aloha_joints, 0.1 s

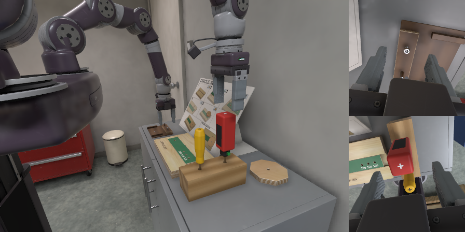R joints -15 31 16 95 0 37 16, 464 -80 1062, 0 0 -100, -2 -100 0, 75. L joints 29 57 27 79 2 17 -122, 420 389 861, 1 0 -100, -100 1 -1, 60. Torso joints 840. Base. Camera 192 -465 1183, 29 90 -32, 94 -32 -7
[0.511, 0.991, 0.466, 1.384, 0.027, 0.292, -2.122, 0.64, -0.261, 0.549, 0.278, 1.662, -0.002, 0.647, 0.280, 0.80, 0.840, 0.000, 0.000, 0.000]

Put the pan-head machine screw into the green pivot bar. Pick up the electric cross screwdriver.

[0.509, 0.990, 0.467, 1.385, 0.019, 0.288, -2.113, 0.64, -0.262, 0.549, 0.278, 1.661, -0.002, 0.648, 0.281, 0.80, 0.840, 0.000, 0.000, 0.000]
